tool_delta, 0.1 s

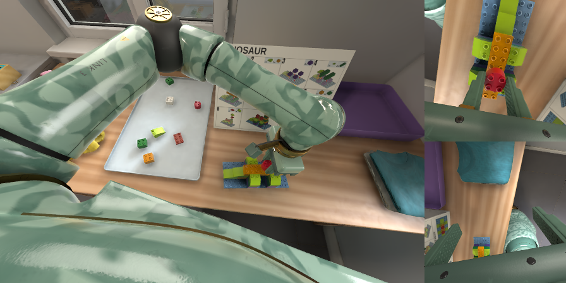R 558 152 72, 0 100 0, 24 0 -97, 110. L 167 398 144, 0 100 0, 0 0 100, 30. Base. Camera 508, 0 87 49, 100 0 0

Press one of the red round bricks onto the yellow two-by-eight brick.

L500500500500500500470 B500500500
